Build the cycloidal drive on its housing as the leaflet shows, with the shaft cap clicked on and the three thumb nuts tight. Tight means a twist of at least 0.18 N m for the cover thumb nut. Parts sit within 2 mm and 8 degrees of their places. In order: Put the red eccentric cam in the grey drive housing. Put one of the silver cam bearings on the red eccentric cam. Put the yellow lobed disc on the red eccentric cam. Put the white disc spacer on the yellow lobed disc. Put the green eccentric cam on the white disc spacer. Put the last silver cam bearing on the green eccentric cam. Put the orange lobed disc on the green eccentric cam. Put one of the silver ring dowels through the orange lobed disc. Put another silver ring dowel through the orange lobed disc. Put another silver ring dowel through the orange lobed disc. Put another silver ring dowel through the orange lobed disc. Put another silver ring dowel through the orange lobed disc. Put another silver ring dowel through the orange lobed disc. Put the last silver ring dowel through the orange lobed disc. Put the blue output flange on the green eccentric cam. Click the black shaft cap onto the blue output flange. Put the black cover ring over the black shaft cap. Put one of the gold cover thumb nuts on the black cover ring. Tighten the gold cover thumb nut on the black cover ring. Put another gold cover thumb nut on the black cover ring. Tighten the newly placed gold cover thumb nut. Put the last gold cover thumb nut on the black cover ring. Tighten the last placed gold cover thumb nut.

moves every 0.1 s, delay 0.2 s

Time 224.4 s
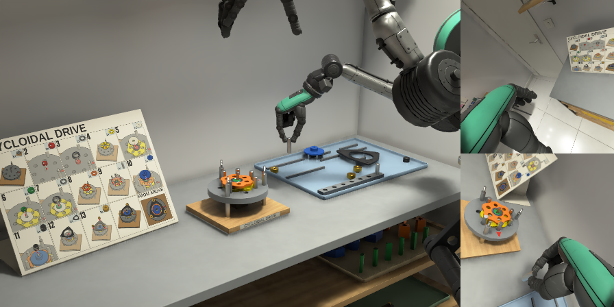C519 R536647709501600500400501510000t515536624i517558625m507545563r490543556l478542551e637625710 L513545552500600500600500502096t515512623i521394624m504394625r487393622l472396602e576562516

R459500466
R459501465
R459502465
R460503465499500501500
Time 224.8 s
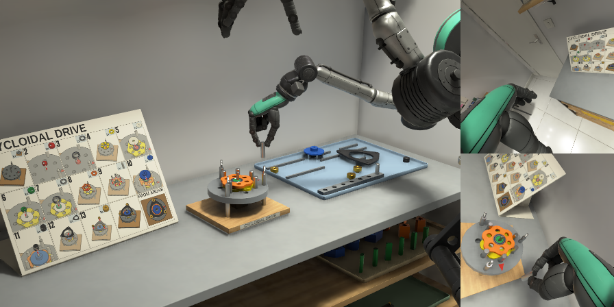C519 R518646696501600501400501510000t516536624i517558625m507545563r490543556l478542551e618625706 L513545552500600500600500502096t515512623i521394624m504394625r487393622l472396602e576562516

R462504466
R466506469
R472509474
R482513483
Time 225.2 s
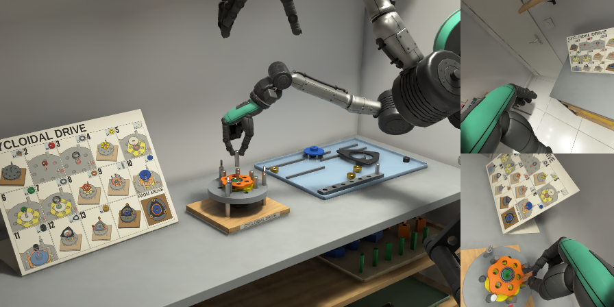C519 R501648682501600500401501510000t516536624i517558625m507545563r490543556l478542551e603624696 L513545552500600500600500502096t515512623i521394624m504394625r487393622l472396602e576562516

R491514490
R497510495
hold
R500500500500500501500
